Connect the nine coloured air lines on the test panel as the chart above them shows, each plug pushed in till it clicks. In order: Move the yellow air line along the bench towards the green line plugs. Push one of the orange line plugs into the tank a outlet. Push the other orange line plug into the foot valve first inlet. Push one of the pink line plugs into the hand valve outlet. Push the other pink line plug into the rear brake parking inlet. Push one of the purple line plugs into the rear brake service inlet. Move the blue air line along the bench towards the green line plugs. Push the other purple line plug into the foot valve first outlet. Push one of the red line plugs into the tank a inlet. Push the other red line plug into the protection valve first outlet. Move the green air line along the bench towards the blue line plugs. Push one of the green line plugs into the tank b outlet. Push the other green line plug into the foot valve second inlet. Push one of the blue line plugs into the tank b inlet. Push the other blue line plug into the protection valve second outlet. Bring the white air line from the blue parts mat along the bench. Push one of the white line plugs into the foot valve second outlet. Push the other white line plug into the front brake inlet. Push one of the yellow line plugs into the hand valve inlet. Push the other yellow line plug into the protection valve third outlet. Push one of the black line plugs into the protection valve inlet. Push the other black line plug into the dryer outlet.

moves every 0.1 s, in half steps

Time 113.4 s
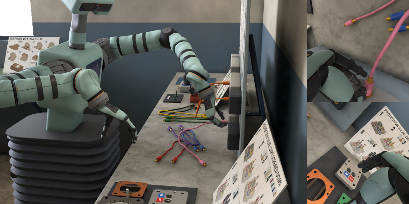C516 R470616543500600500598500480081t513490603i518589604m503590605e376577525 L564634630571565529521442579019t510475599i521443608m501445609e515561696

Lt501506503m501495498
Lt501503503i498499499m501498498
Li498501499
L494488506i499501498m501500499
L489476509t501499501i499501499
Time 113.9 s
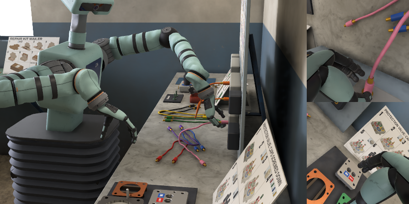C516 R470616543500600500598500480081t513490603i518589604m503590605e376577525 L563633631571564529521442579029t511482603i519441607m503441606e515560697

L479448508
L469422507t501499501
L466404513i500500499
L469398518t501499501
L473398525i500500499
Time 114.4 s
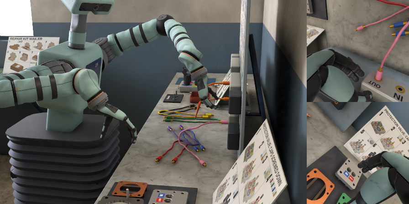C516 R469616543500600500598500480081t513490603i518589604m503590605e376577525 L556613633571564529521442579027t512481604i518441606m503441606e511546703

L474398531
L477400539495496503500e470446543
L477402544490492503500
L478404550488490503500
L480408556484488505500
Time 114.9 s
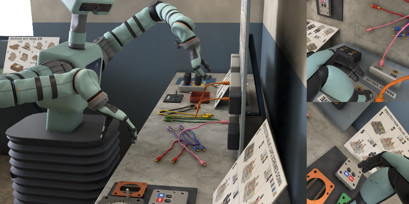C516 R470616543500600500598500480081t513490603i518589604m503590605e376577525 L550586644569567527518447583027t512480604i518441605m503441606e503533718

L480414565484488505500
L480418572483488503500
L480424579483488503500
L481430586483488503500
L484440591483488503500
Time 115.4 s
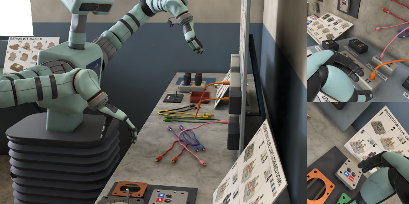C516 R470616543500600500598500480081t513490603i518589604m503590605e376577525 L545566663565573523509463592027t512480604i518441605m503441606e492530740

L484450595483488503500
L488458600483488503500
L491468606485488502500e445526572
L494482608484488500500
L497492609484488500500
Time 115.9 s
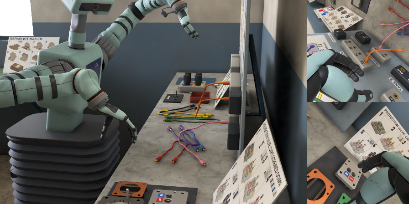C516 R470616543500600500598500480081t513490603i518589604m503590605e376577525 L542557687562576518501476597027t512480604i518441605m503441606e477538761

L503502607484488500500
L507512605484488500500
L510522603484488500500
L513528600483488499500
L516534597486490499500
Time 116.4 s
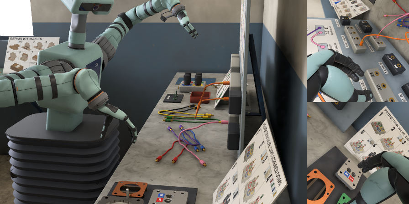C516 R470616543500600500598500480081t513490603i518589604m503590605e376577525 L544560716561579512490493599027t512480604i518441605m503441606e462551775

L518538594490492499500
L516536586495494499500
L513530576
L508516556
L503504536
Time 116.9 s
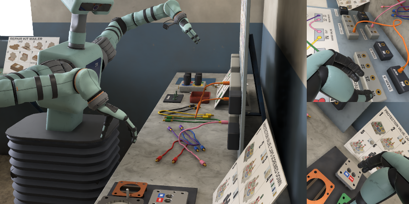C516 R470616544500600500598500480081t513490603i518589604m503590605e376577525 L549571741561579509485500599027t512480604i518441605m503441606e455556778

L499498517
L496498505
hold
hold
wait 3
L498496497
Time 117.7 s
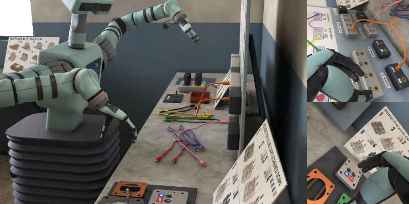C516 R470616543500600500598500480081t513490603i518589604m503590605e376577525 L549571743561579509485500599027t512480604i518441605m503441606e454556778

hold
hold
hold
hold
R500496496498496501500
R505490488494486501500
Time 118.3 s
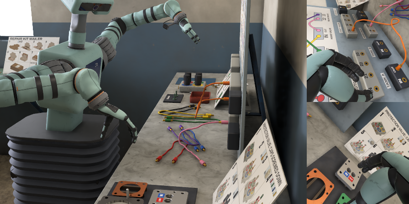C516 R470616543499600499599500483081t513490603i518589604m503590605e376577525 L549571743561579509485500599027t512480604i518441605m503441606e454556778

R512484481489476502500
R517478474486466504500
R522470466480456502500e526502489
R527462463478446499500
R530454461478440494500
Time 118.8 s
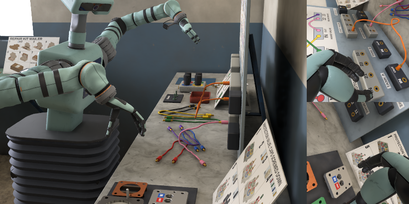C516 R477608534502598482597502524081t513490603i518589604m503590605e382576523 L549571742561579509485500599027t512480604i518441605m503441606e454556778

R534444459475438489500
R536436462474438483500
R537432464473440479500e530486492
R534432468472444477500e528484493
R529434474473450474500e522492494
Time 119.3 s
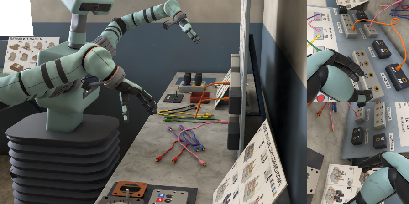C516 R488590523534589469569499572081t513490603i518589604m503590605e390574520 L549571742561579509485500599027t512480604i518441605m503441606e454556778

R523440480477458474500e519492496
R517452485482468478500e512492497
R510466489489480486500
R504480495493492492500
hold
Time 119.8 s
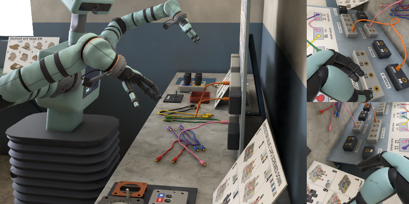C516 R492581520552579468552500585081t513490603i518589604m503590605e393573519 L549571742561579509485500599027t512480604i518441605m503441606e454556778

hold
hold
hold
R496496500
hold
R497496502
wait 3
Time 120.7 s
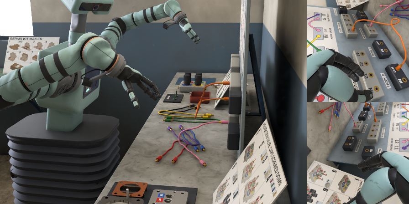C516 R492581520552579468552500585081t513490603i518589604m503590605e393573519 L549571742561579509485500599027t512480604i518441605m503441606e454556778

B500494500
B500482500
B500469500
B500458501
B500448501
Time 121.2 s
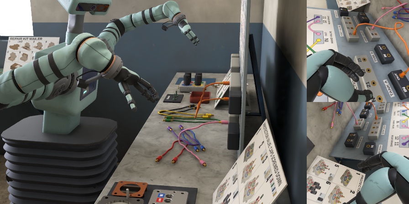C516 R490580509552579467552501585081t513490603i518589604m503590605e390573507 L547571731560579509485500599027t512480604i518441605m503441606e452556766

B501442500
B501439500
B500440501
B500444501
B500451500
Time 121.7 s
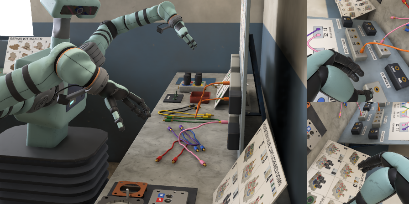C516 R484581476552579468552500585081t513490603i518589604m503590605e385573475 L540570698561579510485500599027t512480604i518441605m503441606e445556735

B500461500
B500472501
B500486500
L501502513
hold
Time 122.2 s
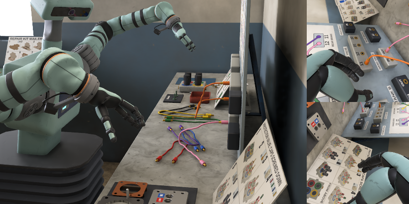C516 R481581463552579468552500585081t513490603i518589604m503590605e382573463 L537570686561579510485500599027t512480604i518441605m503441606e443556722

R499494505
hold
hold
hold
hold
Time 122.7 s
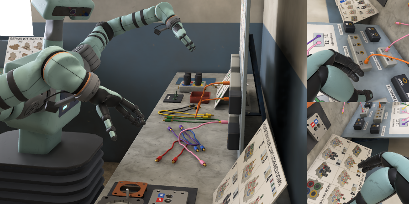C516 R481581464552579468552500585081t513490603i518589604m503590605e382573463 L538570686561579510485500599027t512480604i518441605m503441606e443556722

hold
hold
hold
B500502500
B500508500
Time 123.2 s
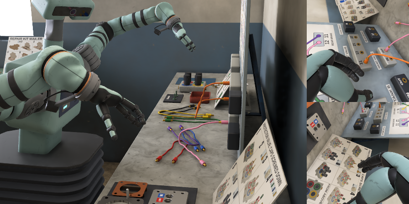C516 R482581464552579468552500585081t513490603i518589604m503590605e382573463 L538571687561579510485500599027t512480604i518441605m503441606e443556723

B500517500
B500525500
B500533500
B500540500
B500546500
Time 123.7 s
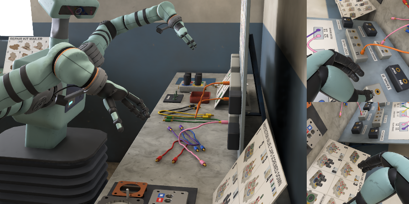C516 R484581477552579468552500585081t513490603i518589604m503590605e385573478 L540571699560579510484500599027t512480604i518441605m503441606e446556738

B500553500
B500558500
B500562500
B500566500
B500568501
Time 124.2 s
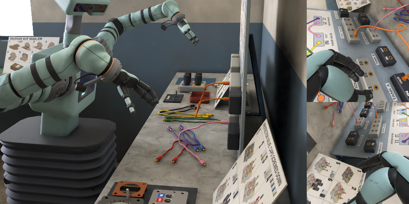C516 R491581511552579468552500585081t513490603i518589604m503590605e392573510 L547571734561579510485500599027t512480604i518441605m503441606e452556770

B500568501
B500569500
B500568500
B500567500
B500564500
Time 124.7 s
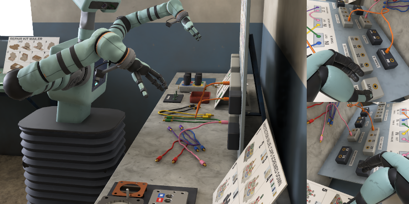C516 R498581545552579468552500585081t513490603i518589604m503590605e399573547 L554571768560579510484500599027t512480604i518441605m503441606e459556807

B500560500
B500555500
B500550500
B500543500
B500536500
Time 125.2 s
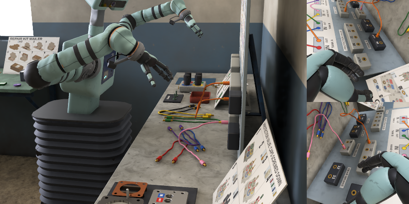C516 R504580578552579468552501585081t513490603i518589604m503590605e405573576 L560571801560579509484500599027t512480604i518441605m503441606e465556836

B500529500
B500521500
B500513500
hold
hold
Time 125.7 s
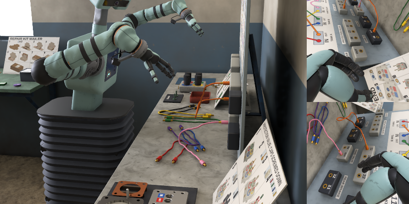C516 R506580588552579468552501585081t513490603i518589604m503590605e407573586 L562571811560579509484500599027t512480604i518441605m503441606e467556846

R497502495 B500500500
R503510501501494497500t500506501i500494501m500494500
R511524510501486495500t500511501i500489501m500488500
R522548513507474489500t500511501i500488501m500488500
R530574512512464481500t500512500i500489500m500488500
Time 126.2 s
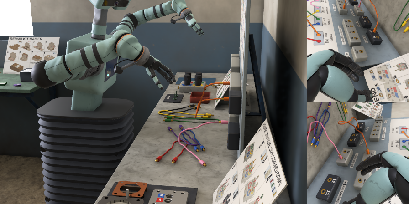C516 R509587589559577476542496591067t513499605i518579606m503579605e408576586 L562571811560579510484500599027t512480604i518441605m503441606e467556846

R534588510519468473500t500511500i500489500m500488500e518572494 Le500500500
R535592512524482470500t500512500i500489500m500488500e526618501
R541592522519508477500t500512500i500489500m500488500e516624511
R546590531512534486500t500507500i500496500m500496500
R547586532506550494500t501509499i500494499m500497499
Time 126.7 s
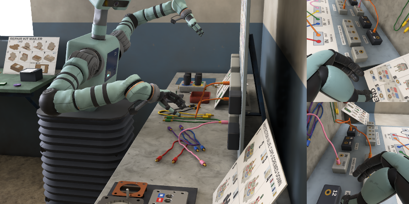C516 R521613594575565489536474589036t513515605i518563606m503563605e411600587 L562571810560579510484500599027t512480604i518441605m503441606e467556846

R545580529501552502500t500499500i500497500m500498500
R533562525499540503500t500503500i500496500m500496500e530416480
R522546522499528503500t501513497i500491498m500495499e529470490
R520540518502524503500t500501500i500499500m500498500e523562507
R524540513500526504500t500508498i500495499m500497499
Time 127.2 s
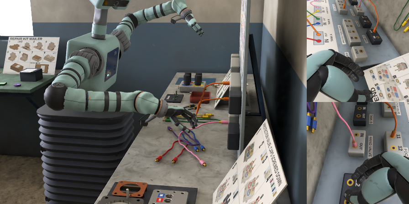C516 R530629599565568466564475573021t513524603i518556604m504559605e417597585 L562571810561579510484500599027t512480604i518441605m503441606e467556846

R534556515501534509500t499495501i500504501m500500501
R543572518501544513500
R544574520503550517500m500501501
R536566518503548517500
R522548513501534513500
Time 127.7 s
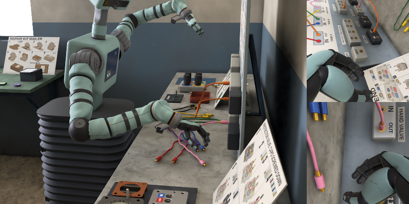C516 R541650603537576446590484540026t513520604i518559605m503559605e433631602 L562571810560579510484500599027t512480604i518441605m503441606e467556846

R509528507501520509500
R501512502502512503500
R497502499
hold
hold
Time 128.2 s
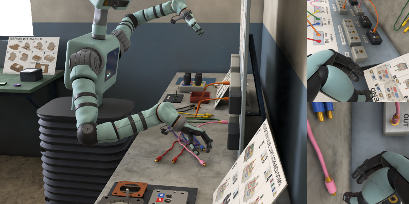C516 R542654604528577443594488530027t512520604i518559605m503559606e437636606 L562571810561579510484500599027t512480604i518441605m503441606e467556846

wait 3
R499496498
hold
hold
R496514498
R495528499498500501500
R496532500
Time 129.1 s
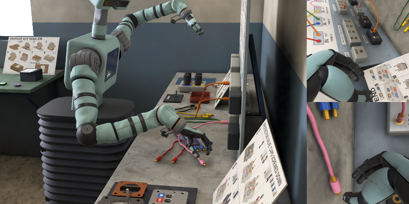C516 R542657604528577443595488530027t512520604i518559605m503559606e437636607 L562571810560579510484500599027t512480604i518441605m503441606e467556846

R498530501497500499500
R499524498
R497518499
R497510499
R497506499
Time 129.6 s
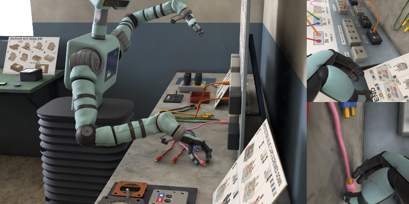C516 R542664604528576442594488531027t512520604i518559605m503559606e436638609 L562571810560579510484500599027t512480604i518441605m503441606e467556846

hold
hold
hold
Rt502504501i500495500m500494500
hold
Rt502505500i500495500m500494500
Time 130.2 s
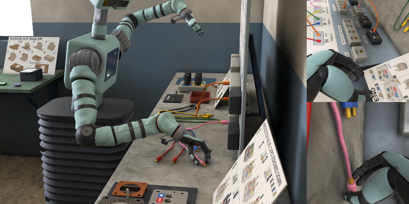C516 R542664604528576442595488531020t511522605i518556605m504554606e436638609 L562571810561579510484500599027t512480604i518441605m503441606e467556846

Rt502506500i500494500m500494500
Rt501506500m500494500
Rt501505500i500494500m500494500
Rt501501500i500493500
Ri500492499m500499499
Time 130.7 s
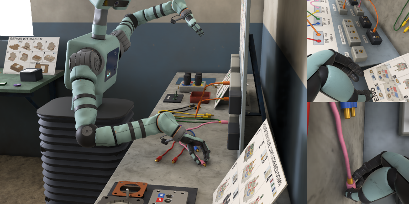C516 R542664604529576442594488531011t512526605i517552606m503548606e436638609 L562571811560579510484500599027t512480604i518441605m503441606e467556846

Rt500504499i500496499m500497499
Rt501512497i500493497m500496498
Rt502519493i500489495m500494497
Rt502522492i500486494m500493497
hold
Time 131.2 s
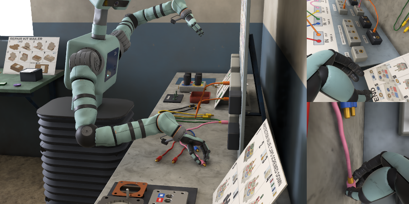C516 R542664604529576442594488531008t513528605i518550606m503547606e436638609 L562571810561579510484500599027t512480604i518441605m503441606e467556846

R497500499m501492496
hold
hold
hold
R497494499501494502500
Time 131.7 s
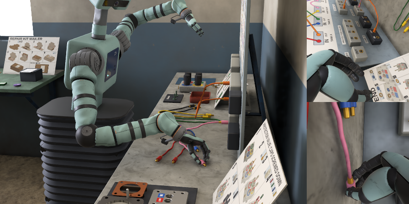C516 R542664604529576442594488531008t512528605i519549606m503548606e436638609 L562571810560579510484500599027t512480604i518441605m503441606e467556846

R496484498501484502500
R493464497499470503500t502517494i498488496m500493497
R491446496499458505500t502514495i498490496m500494497
R491438496499452505500t502516494i498489496m501493497
R491436496499450505500t502518493i498487495
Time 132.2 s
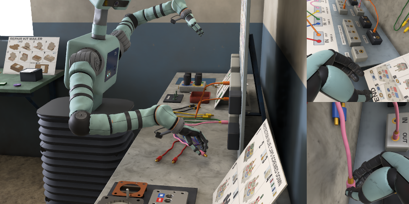C516 R541652604544577454578493562008t513528605i519550606m503547606e433621594 L562571810561579510484500599027t512480604i518441605m503441606e467556846

R491434496498448504500t502520492i498486494m501492496e500380444
R490434494498450504500e502388460
R491434493498452504500e508412474
R498438492498450504500e514452489
R522456489497450502500
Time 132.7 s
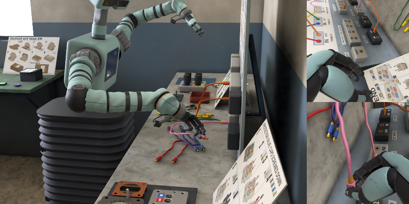C516 R540636603558578475542498591008t513528604i517550606m504547606e434596585 L562571810561579510484500599027t512480604i518441605m503441606e467556846

R544476488497452502500
R551490488498464501500
R546494491498478501500
R529496494498490501500
R515494498
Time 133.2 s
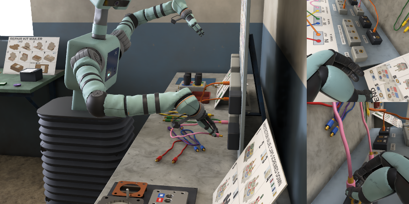C516 R552635601561578488519500598008t513528604i517550606m504547606e450602589 L562571810560579510484500599027t512480604i518441605m503441606e467556846

R504494500499500498500t502517494i500488495m500494497
Rt501514495i500489496
hold
hold
R502498499500496496500m500495498
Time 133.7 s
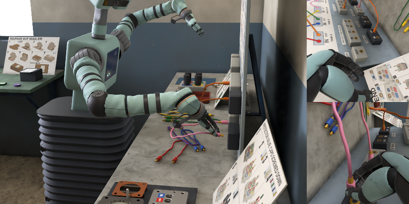C516 R553635601562577488519500598008t513528604i518550606m504547605e451602589 L562571810560579510484500599027t512480604i518441605m503441606e467556846

R503498498498492489500
R503498498497490488500
R502496499497490488500
R500496500
R500496500501498497500
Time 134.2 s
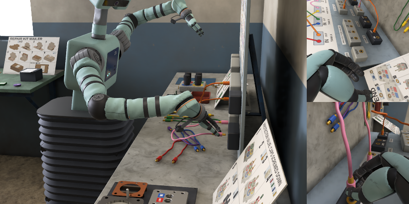C516 R554635600569572492512500599008t513528604i518550606m503547606e451605590 L562571810561579510484500599027t512480604i518441605m503441606e467556846

hold
hold
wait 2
R498496501498498501500
R500496500498496501500
R503496498
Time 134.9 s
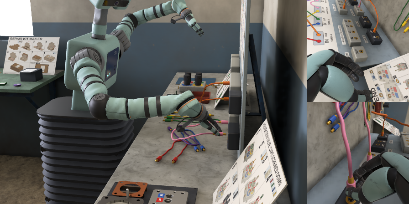C516 R555634600569572493510501600008t513528604i518550606m503547606e452605591 L562571810561579510484500599027t512480604i518441605m503441606e467556846

R506498499
R509498499
R508496498
hold
Rt501515495i499488496
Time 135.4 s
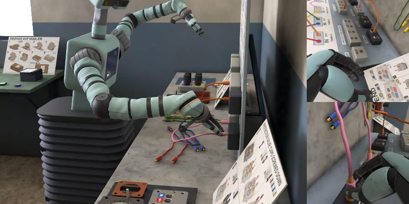C516 R556634600569572493510501600008t513528604i518550606m503547606e455605592 L562571810561579510484500599027t512480604i518441605m503441606e467556846

R500498500i499489496
hold
Rt501516494i499487495m501494497
Rt501518494i499486495m501493497
Rt501520493i499485494
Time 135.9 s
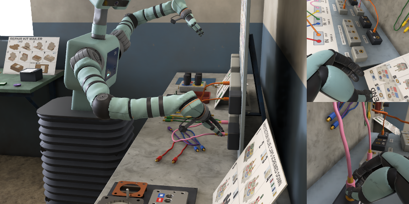C516 R557635600569572493510501600008t513528604i519550606m504547606e455605592 L562571810561579510484500599027t512480604i518441605m503441606e467556846

Rt502524491i498483493m500491496
R502498499t504534482i497475487m500487493
R506498499t505537479i497473485m501486492
R511498498m502486492
R512500497
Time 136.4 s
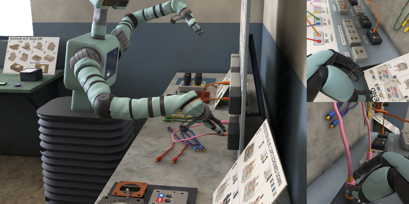C516 R558634600570572493509501600005t514530604i518550606m501545605e456605592 L562571810561579510484500599027t512480604i518441605m503441606e467556846

R511500496t504536479
R510502494
R510504494
R512504493t502535479i497471484
R511506491
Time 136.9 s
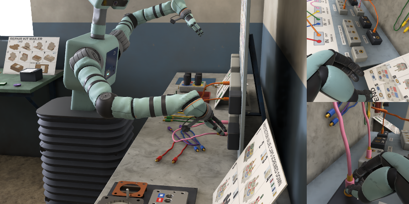C516 R559634599570571493509501600005t515530604i519550606m503546605e458605593 L561571811561579510484500599027t512480604i518441605m503441606e467556846

R511506491
R507504491
R508504490t504535479i497472485
hold
hold
hold
